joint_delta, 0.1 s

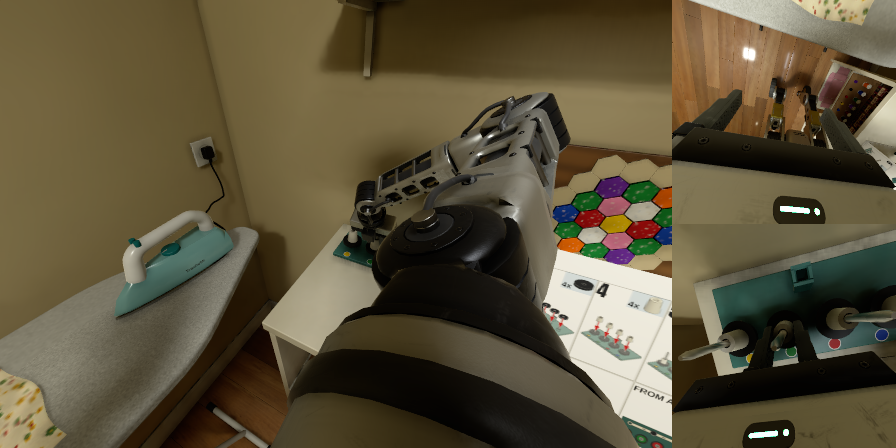R joints 59 108 -97 102 -120 55 105, 204 -649 69, -3 -43 -90, -100 4 1, 27. L joints 134 42 -114 121 121 -81 69, 340 146 310, 0 0 -100, 0 -100 0, 110. Torso joints 465. Base. Head -66 35. Camera 76 -81 535, 33 -74 -58, -91 -41 0

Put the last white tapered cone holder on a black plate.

R502493505506504504504473 L499501499499500500498500 B500500500 E501500
